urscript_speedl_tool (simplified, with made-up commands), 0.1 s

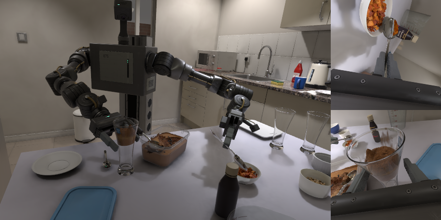R -109 292 577, 74 38 -56, -60 0 -80, 80. L 231 302 623, -40 44 -80, -7 -89 -46, 7. Camera 404, 2 29 96, 100 -6 0

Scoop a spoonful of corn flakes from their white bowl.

right: speedl(in_tool([0.008, -0.001, 0.002, 0.00, 0.00, 0.00]), a=5)
right: rq_move(162)
left: speedl(in_tool([0.000, 0.000, 0.000, 0.00, 0.00, 0.00]), a=5)
left: rq_move(255)
